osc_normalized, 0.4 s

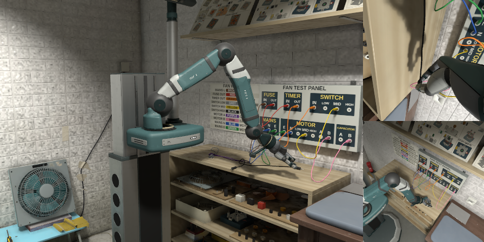R 431 452 61, 80 10 -59, -26 95 -18, 1, tips 15 35 124, 16 58 125, 7 45 64. Base. Camera 1157 -831 457, -75 65 -14, 66 75 -1

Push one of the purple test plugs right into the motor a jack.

[0.000, 0.000, 0.000, 0.000, 0.000, 0.000, 1.00, 0.000, 0.000, 0.000, 0.000, 0.000, 0.000, 0.000, 0.000, 0.000, 0.000, 0.000, 0.000]
